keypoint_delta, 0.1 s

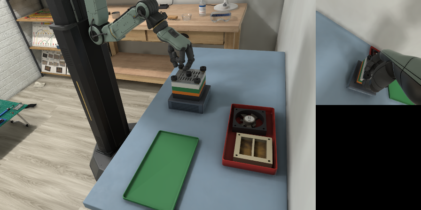R 42 472 904, -1 100 0, 84 1 -54, 30, tips 19 32 149, 31 81 150, 8 81 150, -13 48 78. Camera 623, -7 60 80, 99 12 0

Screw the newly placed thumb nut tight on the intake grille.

R500500498500500488502500515t500500500i500500500m500500500r500500501
